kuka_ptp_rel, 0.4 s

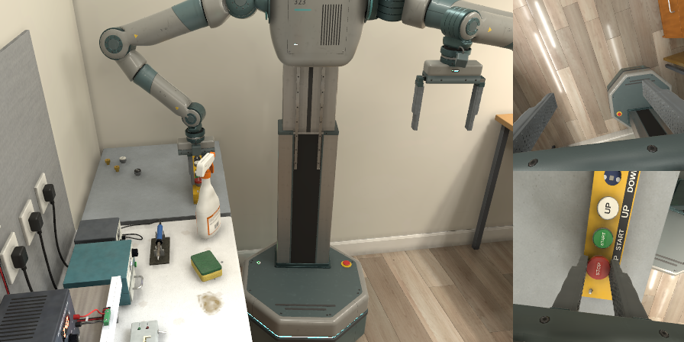R joints 12 77 -92 127 13 -51 -108, 138 -411 63, 0 0 -100, -18 98 0, 32. L joints 74 57 -66 122 88 -103 63, 501 304 443, 0 0 -100, 0 -100 0, 128. Torso joints 930. Base. Camera 1694 -130 948, -88 -4 -48, -4 100 -1

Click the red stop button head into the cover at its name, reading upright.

R: PTP_REL {A1 -0.29, A2 -1.52, A3 -0.02, A4 -2.65, A5 -0.10, A6 1.20, A7 -0.06}
R: GRIP(0.6)
L: PTP_REL {A1 0.12, A2 -0.25, A3 -0.03, A4 -0.16, A5 0.04, A6 -0.15, A7 0.09}
